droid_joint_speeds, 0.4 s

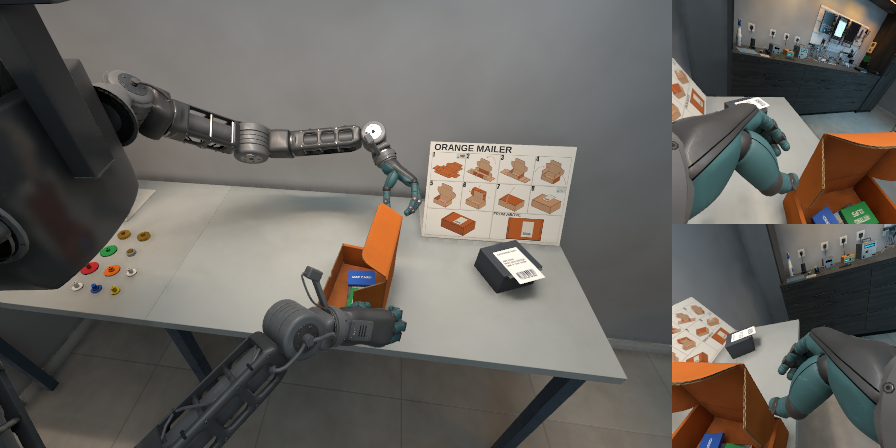R joints 28 41 -44 111 26 -47 89, 584 -94 1041, 22 70 -67, 95 -31 -1, 34, tips 15 22 124, 21 71 125, 4 72 125, -12 72 122. L joints 44 31 -26 61 89 -67 -4, 666 217 1046, -21 -70 -68, -96 29 0, 34, tips 15 -23 124, 21 -71 125, 4 -72 125, -12 -72 121. Torso joints 464. Base. Camera 511 -482 1607, -1 75 -66, 100 0 -2

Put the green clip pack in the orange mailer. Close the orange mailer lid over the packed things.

[0.00, 0.00, 0.00, 0.00, 0.00, 0.00, 0.00, 0.64, 0.000, 0.000, 0.000, 0.000, 0.000, 0.000, 0.000, 0.000, 0.000, 0.000, 0.000, 0.000, 0.05, -0.08, -0.02, -0.08, -0.01, 0.01, 0.00, 0.65, 0.000, 0.000, 0.000, 0.000, 0.000, 0.000, 0.000, 0.000, 0.000, 0.000, 0.000, 0.000, 0.000, 0.000, 0.000, 0.000]
